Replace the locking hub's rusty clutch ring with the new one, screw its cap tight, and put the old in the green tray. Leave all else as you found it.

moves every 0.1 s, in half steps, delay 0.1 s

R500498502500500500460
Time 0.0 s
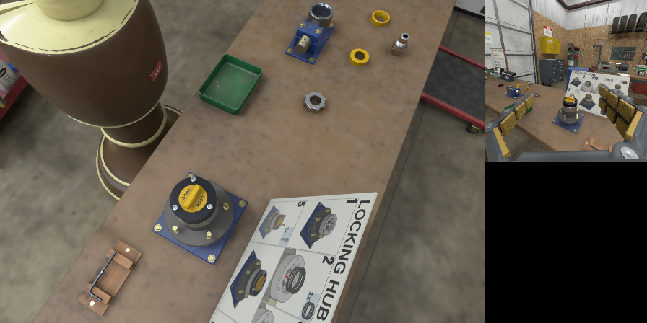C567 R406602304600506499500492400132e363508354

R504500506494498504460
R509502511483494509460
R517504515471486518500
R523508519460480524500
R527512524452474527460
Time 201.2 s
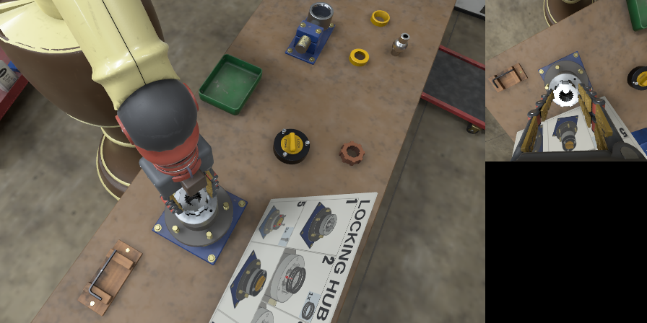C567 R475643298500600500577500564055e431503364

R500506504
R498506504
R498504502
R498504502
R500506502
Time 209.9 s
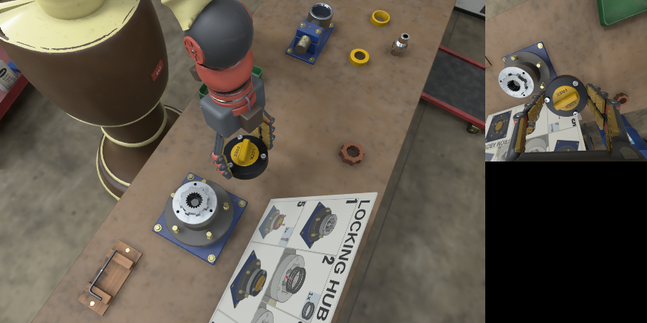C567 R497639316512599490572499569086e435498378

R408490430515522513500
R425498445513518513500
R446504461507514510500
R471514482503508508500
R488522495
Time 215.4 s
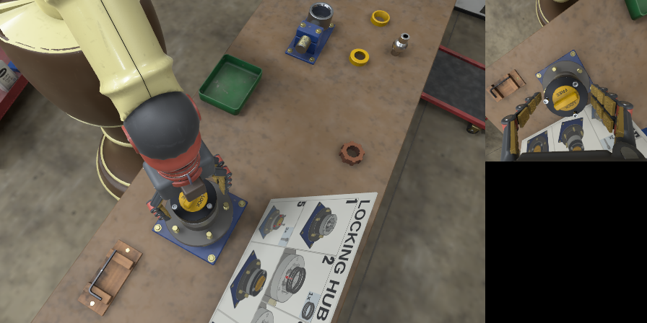C567 R475647298500600500584500554106e433506362

R498454502498500500460
R492436499498492500460
R480436495496478500460
R463452482492458499500
R446472470488438499500
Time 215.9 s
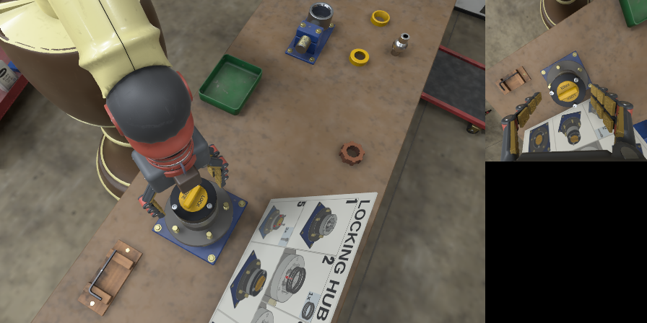C567 R474637297500600498580501560106e429500367

R430486459486420501460
R423494455484408503460
R421506455486404507460
R419520457489404511460
R419536457495404514500
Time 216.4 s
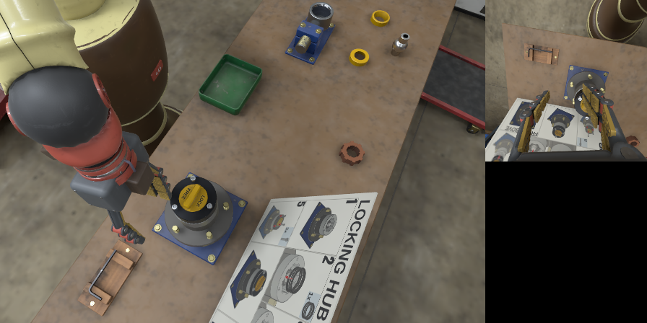C567 R456634286505599488519510598068e419497368

R419550455499402514500
R419566457505404514500
R420572459509408515500
R430570463511416513500
R442560470509430509500
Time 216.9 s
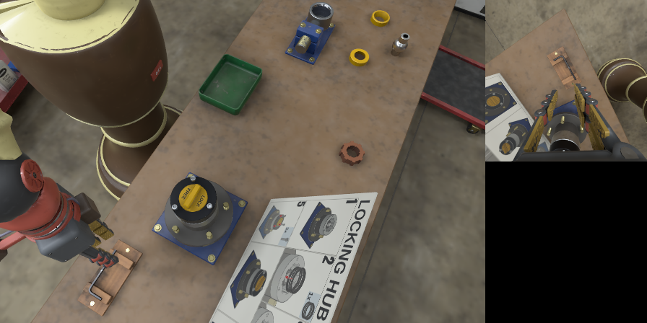C567 R435649273503600494436506576038e413507352

R461546481506454506500
R480532495502476502500
R494516502
hold
hold
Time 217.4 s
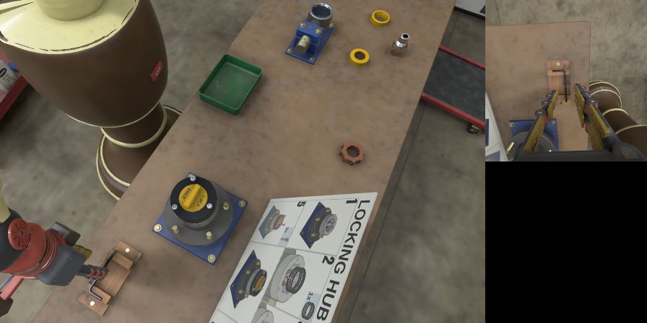C567 R426661268501600501412500547038e411516342

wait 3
R500496502
hold
hold
R498512500500498500482
R498526498
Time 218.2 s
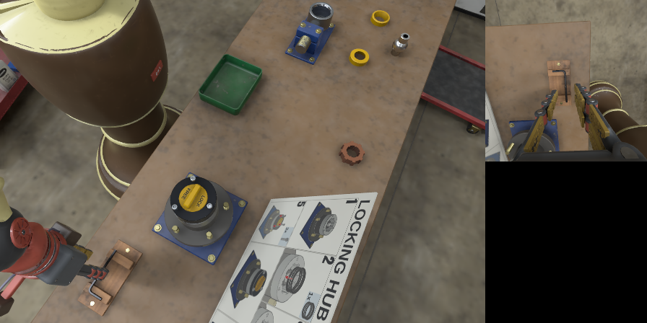C567 R426661268500600500412500547038e411517342

R496536496
R498534494
R498532500
R498526502498498500500
R498522502
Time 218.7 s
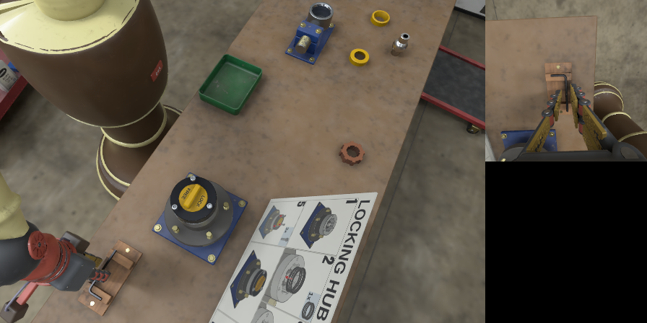C567 R426671267500600501412500547020e412523337

R500520504
R500510502
hold
hold
R498496504500500500480
hold
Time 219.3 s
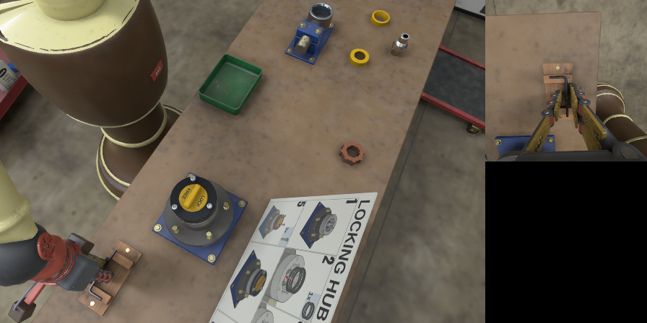C567 R426674267500600500411500546020e412525335

hold
hold
R500496502
hold
hold
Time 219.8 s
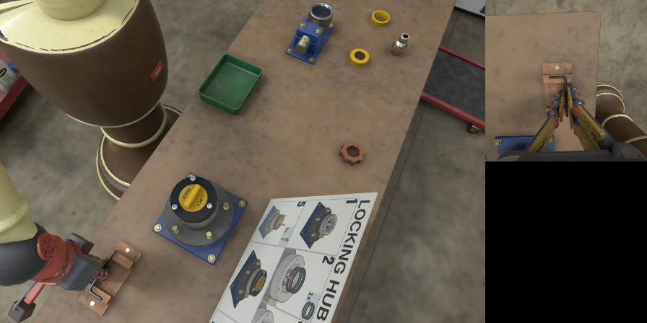C567 R426674267500600500411500546005e412525335

hold
hold
hold
R498478504
R496462504500500502500
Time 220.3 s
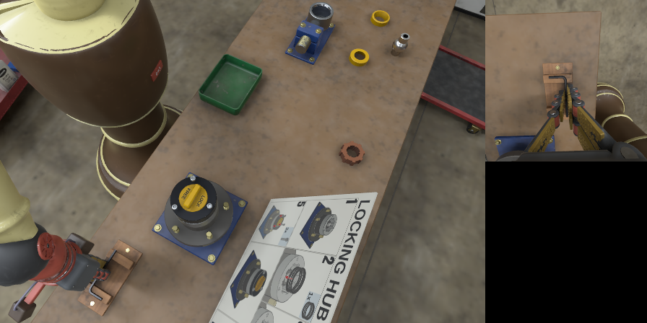C567 R426674267500600500411500546004e412525335

R492462507503500508500
R483478515509502517500
R475492518514502525500
R469498522518500533500
R464498524520500537500
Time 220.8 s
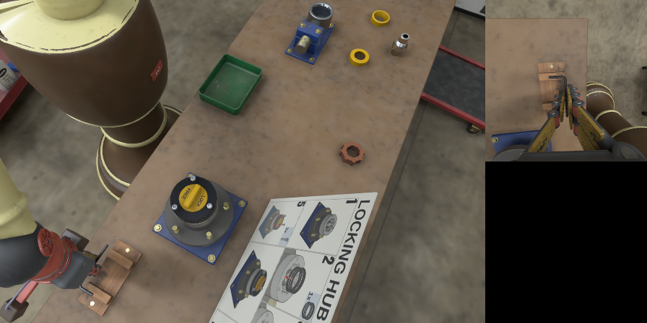C567 R423668269490599505412488546004e414523336

R464498524518502535500
R471500520516502529500
R481506515511500521500
R494516508505500512500
R504524500
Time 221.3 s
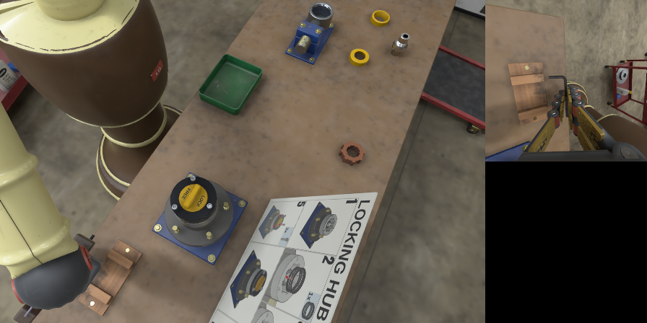C567 R415669274464591520420459543004e420530331

R512516497
R514502493
R512494495498500496500
R508492499495500490500
R508488497489498481500
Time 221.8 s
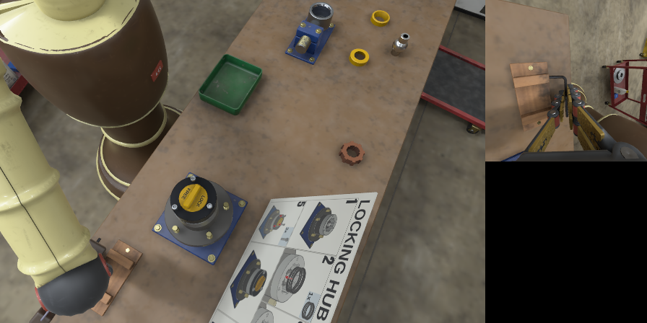C567 R417673272462590521421457543004e422535329

R508482497486498475500
R508480501482500467500
R510478497480500463500
R512482495482498467500
R512486493484498473500
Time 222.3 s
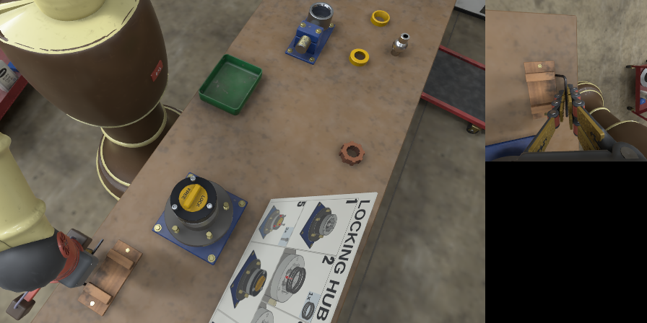C567 R420670271485598508413483547004e415524336

R508488499489500481500
R500482504495500488500
R485466511
R475450514
R475448516
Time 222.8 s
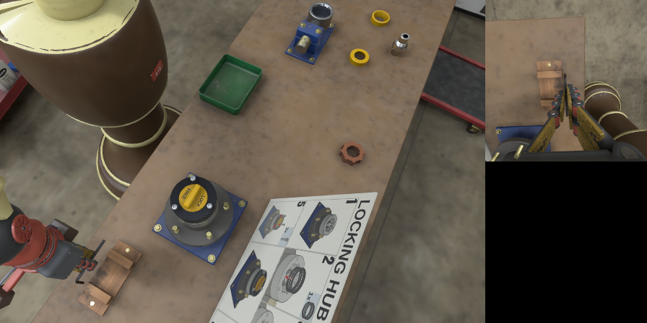C567 R421666271500600500412500547003e409518341

R481456515
R490474507
R496490504
hold
hold
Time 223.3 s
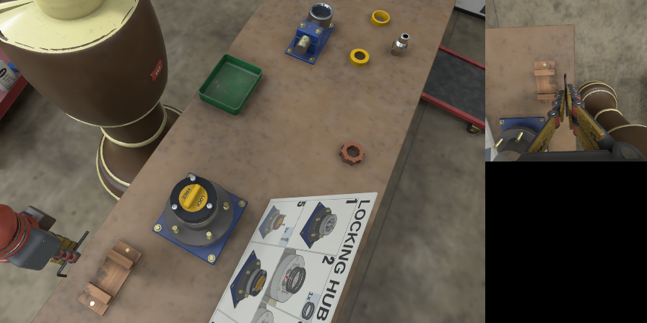C567 R417657273500600500412500547003e407512346

hold
R503476508
R509452511
R517424515
R525408522
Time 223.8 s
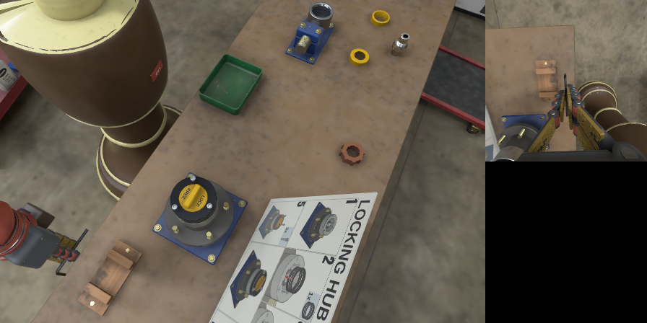C567 R418653274500600500412500547003e407509349

R536400528
R550404537
R567428548502496500500
R583452557502494500500
R592478566502492500500
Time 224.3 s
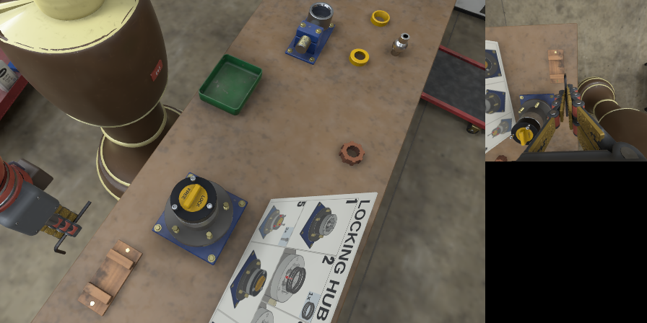C567 R429630282500600499411500546003e410497364

R596490570502492498500
R596498570500492498500
R596498570500492498500
R590496566502492498500
R580498559502494498500
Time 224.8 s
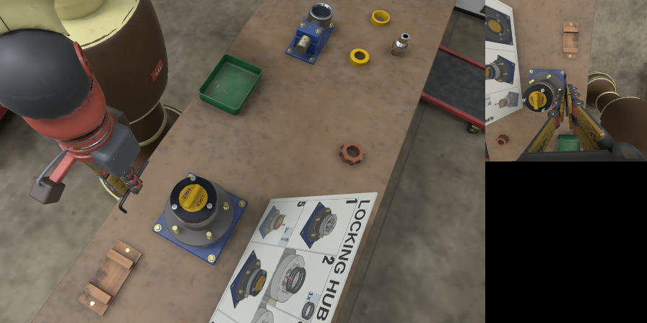C567 R454628300499600499408499540003e418493375

R561498544502494498500
R540498531
R519496515
R506496506500500498500
hold
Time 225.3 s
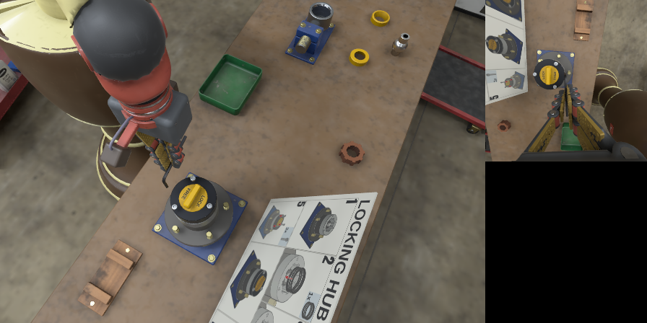C567 R468628310499600500407499536003e423493379

hold
hold
hold
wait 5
R501500486500486500500
R504504470500472500500
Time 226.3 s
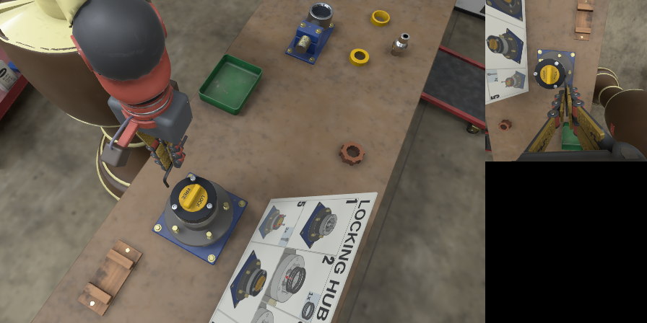C567 R468628310500600500406500535003e423493379

R506512468500474500500
R503518478498482500500
R501516492
R498510502
R498504506
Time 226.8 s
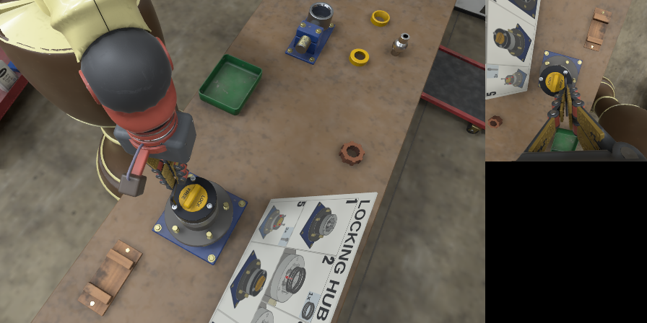C567 R470632303500600500402500519003e425496373

R500504504
R500504502
R500504502
hold
R498504502
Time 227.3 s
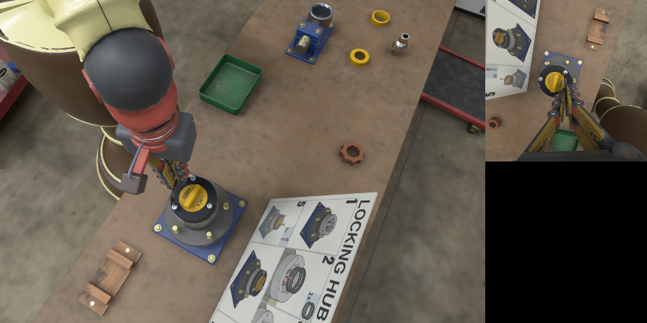C567 R470633304500600499402500519003e426496373

hold
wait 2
R498496502502498498500
R498492502504498498500
R496492498
R496494496
